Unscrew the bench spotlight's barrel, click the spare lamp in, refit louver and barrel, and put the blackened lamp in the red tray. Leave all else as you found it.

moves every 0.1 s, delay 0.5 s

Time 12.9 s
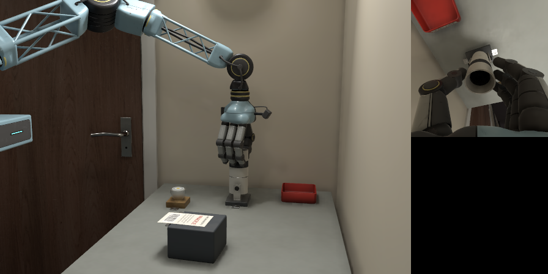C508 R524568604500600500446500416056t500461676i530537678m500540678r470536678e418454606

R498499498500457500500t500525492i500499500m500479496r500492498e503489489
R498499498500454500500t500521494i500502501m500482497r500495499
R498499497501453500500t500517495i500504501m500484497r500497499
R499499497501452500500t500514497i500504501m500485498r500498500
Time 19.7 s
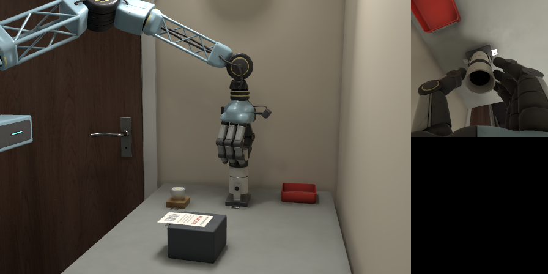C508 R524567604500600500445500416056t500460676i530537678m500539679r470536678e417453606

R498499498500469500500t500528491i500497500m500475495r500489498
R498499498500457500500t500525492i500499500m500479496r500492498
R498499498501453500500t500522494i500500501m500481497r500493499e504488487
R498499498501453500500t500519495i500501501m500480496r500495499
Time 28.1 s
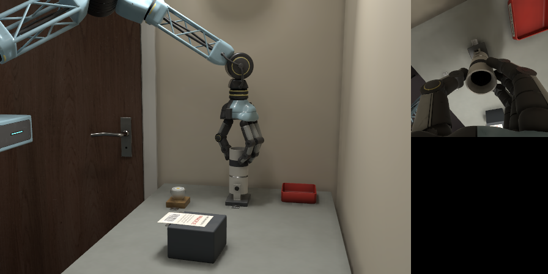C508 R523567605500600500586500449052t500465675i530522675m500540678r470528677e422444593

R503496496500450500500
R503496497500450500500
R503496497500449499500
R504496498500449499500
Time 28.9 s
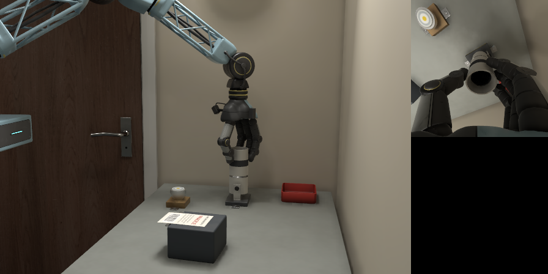C508 R523567603500600500564500577052t500465675i530522675m500540678r470528677e427438579

R503495500500449499500
R503495500500449499500
R503495501500450499500
R502496501500450499500t500534486i500494498m500469492r500485495e506501484
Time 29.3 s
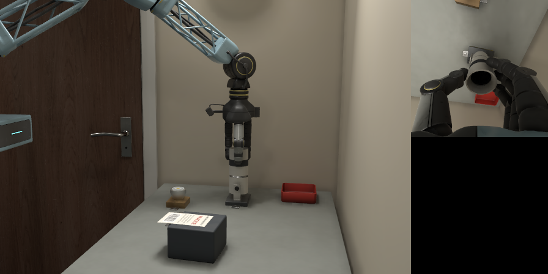C508 R523567603499600500497500600052t500465675i530522675m500540678r470528677e430437571

R501499501500456499500e505501487
R500499500500474500500
R500499500500491500500
Rt500535486i500492498r500483495
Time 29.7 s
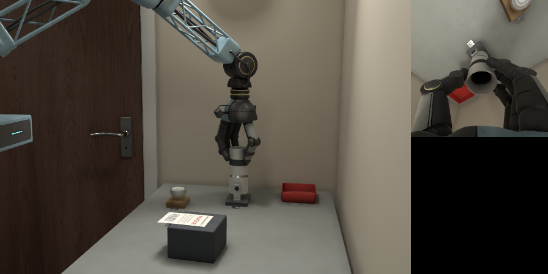C508 R524566603500600500431500573052t500466675i530522675m500541679r470529677e434437562

hold
R500498499
R500495499
R500490500
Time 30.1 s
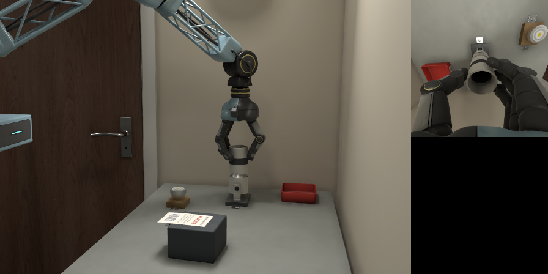C508 R524566603500600500405500531052t500466675i530522675m500541679r470529677e436437557

R499483500
R499477500
R500472500t500533487i500495498r500484495
R498469501500502500500
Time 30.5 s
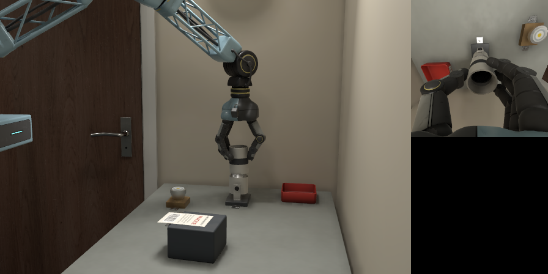C508 R525565603500600500405500531052t500466675i530522676m500541679r470529677e436438557

R493468504500507500500t500532488m500469492r500485495
R486473509500514500500
R478484515500522500500
R472499518500529501500
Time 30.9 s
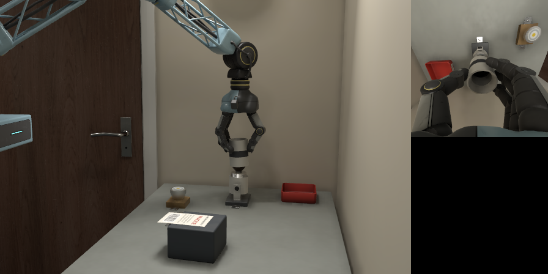C508 R524557603500600500405500531052t500466675i530521676m500541679r470529677e433433555

R470517520500534501500
R473531518500537501500e488500528
R478543515500538501500
R481548512500537500500
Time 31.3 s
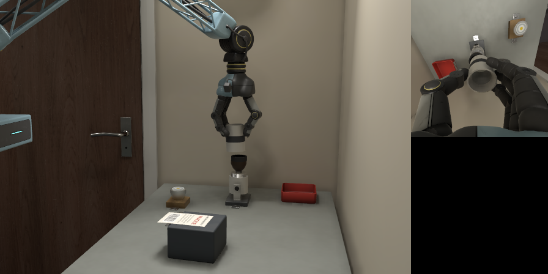C508 R521547606501600500410501544052t500466675i530522676m500541679r470529677e429428556

R484551510500536500500
R485550509500534500500
R488546508500528500500
R490541506500521500500
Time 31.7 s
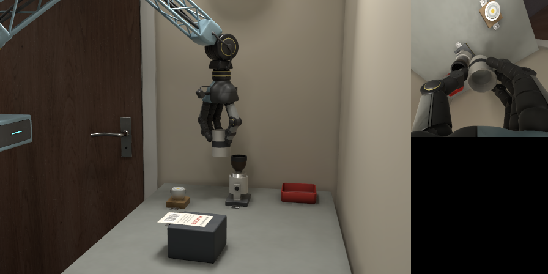C508 R509555613500600500442500582052t500466675i530522676m500541679r470529677e423425565

R494532502501512500500
R497523501501505500500
R500513499e502508506
R500506500e499504506
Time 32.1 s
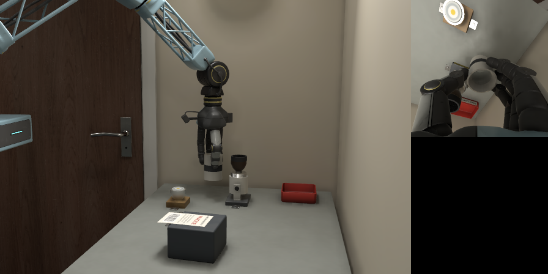C508 R503576618500600499489501599052t500466675i530522676m500541679r470529677e423432577

Re500503503
R500505500499500500500
hold
hold
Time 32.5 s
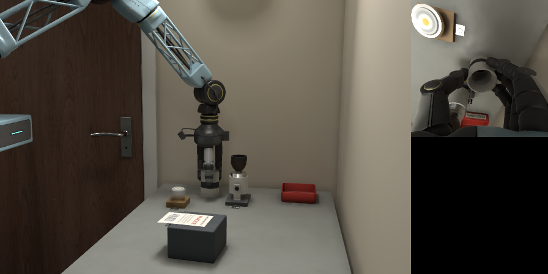C508 R501588619499600500505500600052t500466675i530522675m500541679r470528677e426439582

R500502500500500500500t500522494i500496499m500479496r500490498
R500500500t500505499i500499500m500495500r500498500
Rt500499500i500501500m500501500r500501500
hold
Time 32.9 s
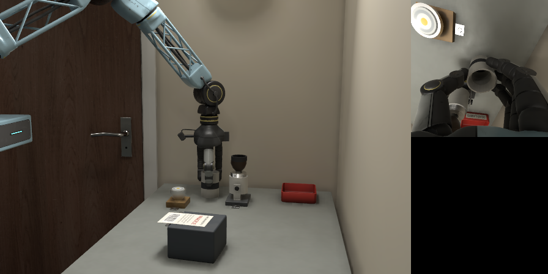C508 R501588619500600500505500600052t500466675i530522675m500541679r470528676e425439583

Ri500501500
Rt500500499i500502500m500501500r500501500
Rt500497500i500505500m500503500r500503500
Rm500503500r500503500
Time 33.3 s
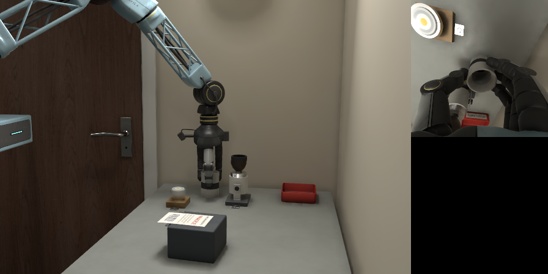C508 R501588619500600501505499600055t500464675i530522675m500542679r470529677e425439583

Rt500493500i500514501m500505499r500510500
Rt500492500i500519502m500506499r500512500
Rt500493501i500515502m500504500r500510501
Rm500501500
Ri500503501m500498500
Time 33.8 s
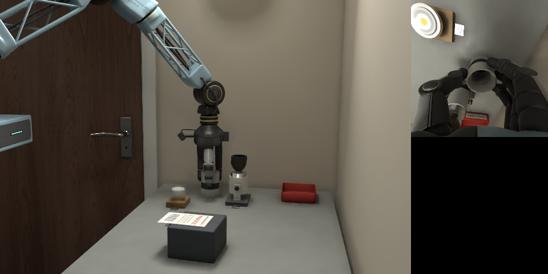C508 R501588619500600500505500600058t500463675i530524675m500544679r470531677e425439583

R500496500t500500501i500500501m500496500r500499501
R500491500t500501500m500495500r500499500
R500484500500501500500i500499500m500495500
R500477499501502499500t500505499i500497499m500498499r500497499
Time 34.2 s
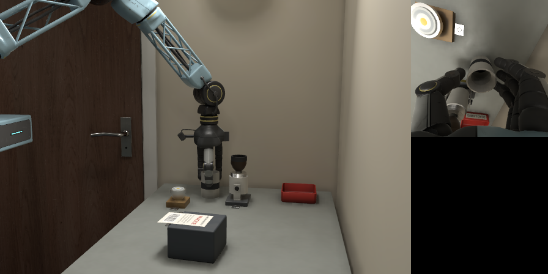C508 R501588619500600500505500600071t500456675i530541677m500549678r470542677e425439583

R501472498502507497500t500501500i500500499m500498500r500499500
R503472497504513494500i500501500r500501500
R505475496507519491500r500501500
R507481494510525489500t500499500r500501500
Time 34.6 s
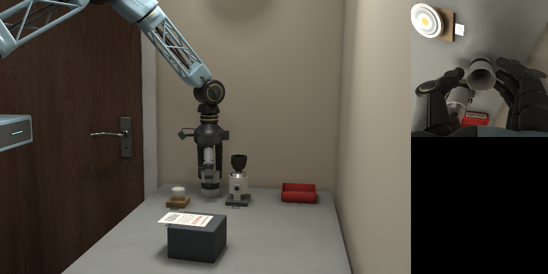C508 R501587619500600500505500600069t500454676i530543678m500547678r470544678e425438583

R508484493512530489500
R510486492514533490500
R511486493515535491500
R512485492516536494500
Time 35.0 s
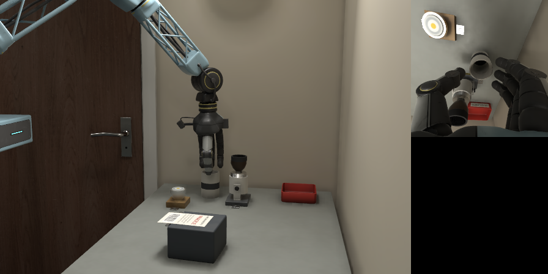C508 R502577618505600503515496599064t500456676i530542678m500544678r470542678e420430581

R513485492516537498500
R515485491516539501500
R517487491516541504500
R518487491515542507500e491505520
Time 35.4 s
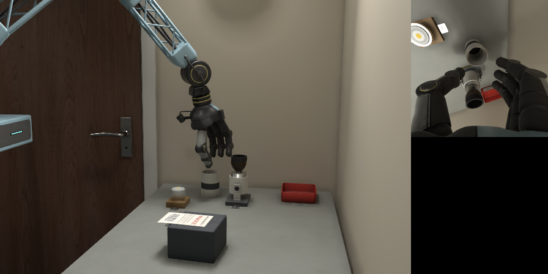C508 R506569616526596514556473579065t500455676i530543678m500543678r470543678e411420577

R519487490515542509500e493509524
R519488490515542509500e494510523
R519488490515539507500e496509518
R516490492514535504500
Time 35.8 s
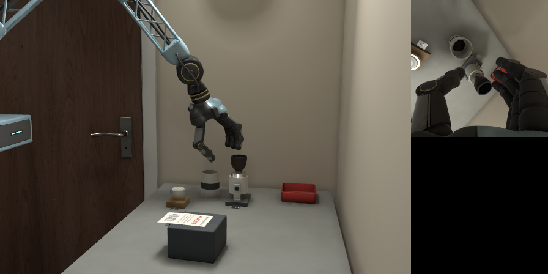C508 R511563613537591517583459537065t500455676i530543678m500543678r470543678e408417577

R513492493512528502500
R508494495508519501500
R505497496505511500500
hold
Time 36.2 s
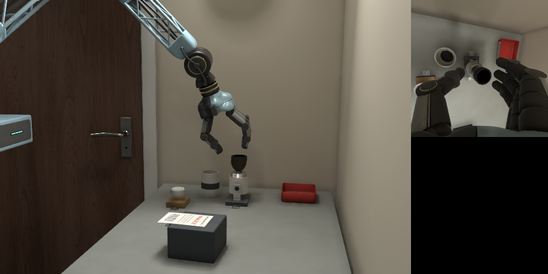C508 R519558609536592515591468473065t500455676i530543678m500543678r470543678e406420585

R500500500
hold
hold
R500505500t500503500i500497500m500496500r500497500
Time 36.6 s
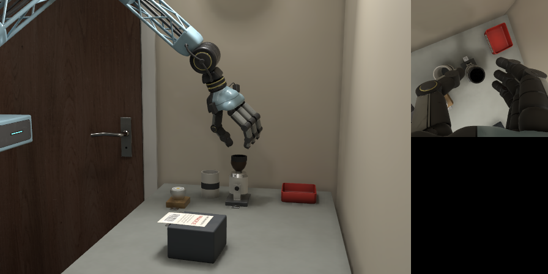C508 R525554606539591515573480434065t500455676i530543678m500543678r470543678e405422589

R501511500t500505500i500495500m500495500r500495500
R501518501
R502520501i500499500m500499500r500499500
R500517501t500501500i500499500m500499500r500499500
R500511500t500502500i500499500m500498500r500499500
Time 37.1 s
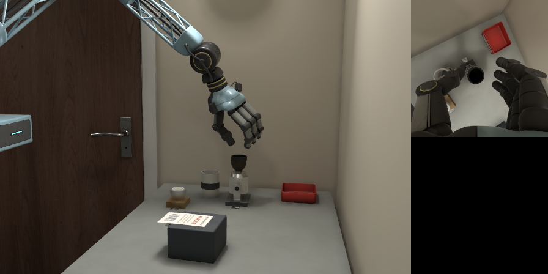C508 R525554606540590516570481431065t500455676i530543678m500543678r470543678e405422589

R500505499t500505500i500497500m500497500r500497500
R500503499t500503500m500497500
Rt500505500i500495500m500495500r500495500
Rt500505500i500495500m500495500r500495500
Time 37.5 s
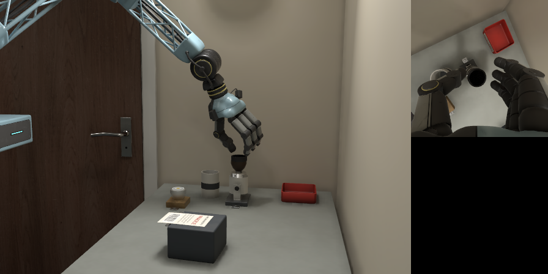C508 R526561606540591515570481431057t500459676i530539678m500539678r470539678e408425589

Rt500505500i500495500m500495500r500495500
Rt500505500i500495500m500495500r500495500
Rt500501500i500499500m500499500r500500501
Rt500504499i500498500m500498500r500498500
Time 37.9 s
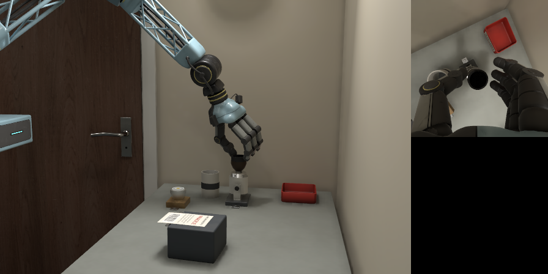C508 R526564606540590516570481431051t500462676i530537678m500537678r470537678e410426589

Rt500506498i500498499m500497499r500497499
R500498500t500508498i500497499m500496499r500496499
R500495500r500496499
R499491497500501500500i500497500m500498500r500494499
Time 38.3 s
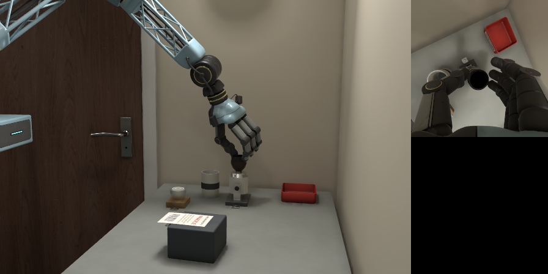C508 R526564606540590516570481431039t500467676i530531678m500530678r470531678e410426589

R497488491t500505499m500498500r500493499
R496488483500501500500
R494491473500502500500t500505499i500499500m500498500r500492498
R492500466501503500500i500499500e501489483
